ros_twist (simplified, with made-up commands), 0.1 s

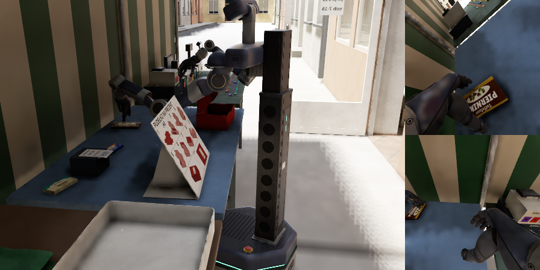R 568 -271 1027, -5 53 -85, 100 9 0, 63, tips 15 8 124, 21 85 125, 4 85 125, -13 86 122, -28 88 109. L 647 210 862, 5 2 -100, -49 87 0, 96, tips 15 12 123, 21 -106 124, 4 -107 125, -13 -107 121, -28 -104 102. Base. Camera -689 1695 1398, 48 -82 -31, -87 -50 -1

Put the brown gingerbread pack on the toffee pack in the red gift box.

right_twist: {linear: {x: 0.000, y: 0.000, z: 0.000}, angular: {x: 0.00, y: 0.00, z: 0.00}}
right_gripper: {position: 0.063}
right_thumb: {thumb_x: 0.000, thumb_y: 0.000, thumb_z: 0.000}
right_index: {index_x: 0.000, index_y: 0.000, index_z: 0.000}
right_middle: {middle_x: 0.000, middle_y: 0.000, middle_z: 0.000}
right_ring: {ring_x: 0.000, ring_y: 0.000, ring_z: 0.000}
right_little: {little_x: 0.000, little_y: 0.000, little_z: 0.000}
left_twist: {linear: {x: 0.015, y: -0.049, z: 0.001}, angular: {x: 0.00, y: 0.00, z: -0.04}}
left_gripper: {position: 0.096}
left_thumb: {thumb_x: 0.000, thumb_y: 0.000, thumb_z: 0.000}
left_index: {index_x: 0.000, index_y: 0.000, index_z: 0.000}
left_middle: {middle_x: 0.000, middle_y: 0.000, middle_z: 0.000}
left_ring: {ring_x: 0.000, ring_y: 0.000, ring_z: 0.000}
left_little: {little_x: 0.000, little_y: 0.000, little_z: 0.000}
cmd_vel: {linear: {x: 0.000, y: 0.000}, angular: {z: 0.00}}
